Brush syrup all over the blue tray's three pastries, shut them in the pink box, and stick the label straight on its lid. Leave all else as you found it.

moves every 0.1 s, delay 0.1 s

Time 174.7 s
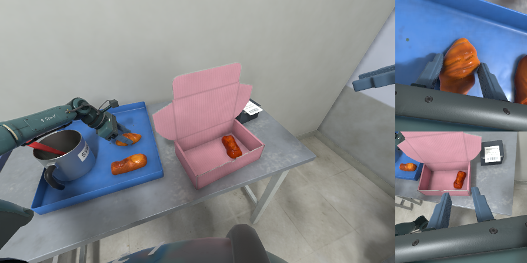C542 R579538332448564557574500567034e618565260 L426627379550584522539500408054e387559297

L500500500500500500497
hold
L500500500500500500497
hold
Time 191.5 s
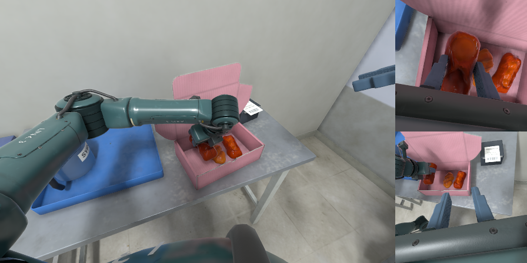C542 R579538332448564557574500567034e618565260 L500603354476587544588500548043e438554324

L498517502
L497528503
L497533503
L497533502
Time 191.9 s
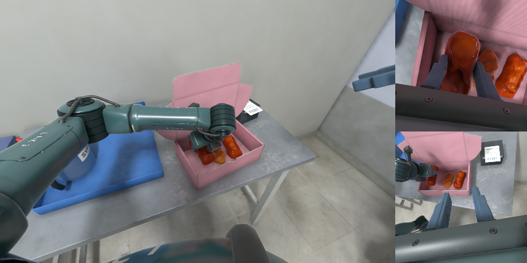C542 R579538332448564557574500567034e618565260 L499613355476587544588500548043e438559323

L498527501
L499522501
L500518501
L500515500
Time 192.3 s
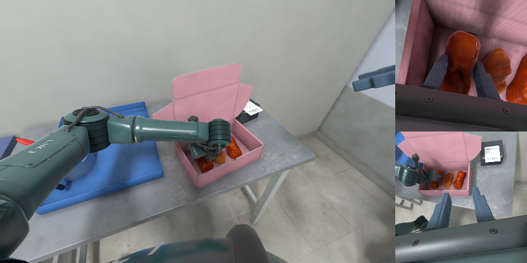C542 R579538332448564557574500567034e618565260 L498622355476587544588500548043e438562322

L500513499500500500520
L500508500
hold
hold
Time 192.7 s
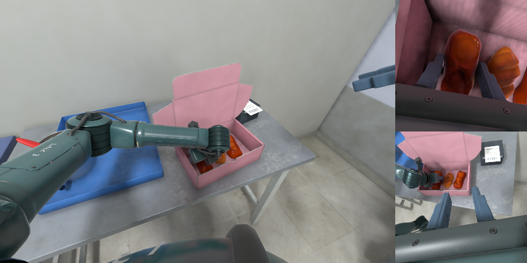C542 R579538332448564557574500567034e618565260 L498627355476587544588500548059e439565321

hold
hold
hold
hold
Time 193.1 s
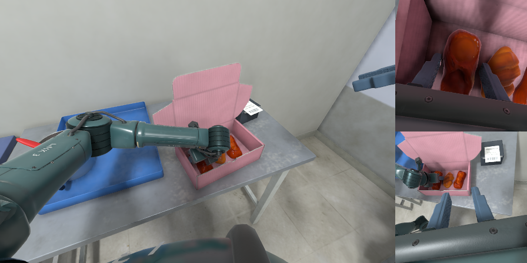C542 R579538332448564557574500567034e618565260 L498627355476587544588500548063e439565321

hold
L501490499
L501478498
L501465497
